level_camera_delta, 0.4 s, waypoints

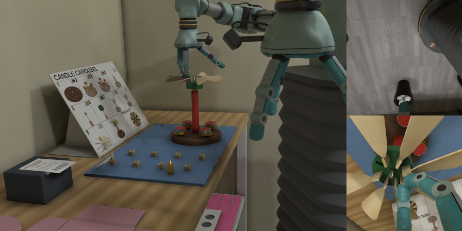R 46 155 1262, -1 100 2, -97 -1 -25, 75, tips 0 -119 120, 7 4 147, -8 4 147. L 168 134 522, 0 100 0, -15 0 99, 142, tips 0 82 147, 71 -41 147, -71 -41 147. Base. Camera 389, -1 23 97, 100 4 0

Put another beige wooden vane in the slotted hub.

R500500500500500500504t500499499i503502500m497502500 L500500500 B500500500
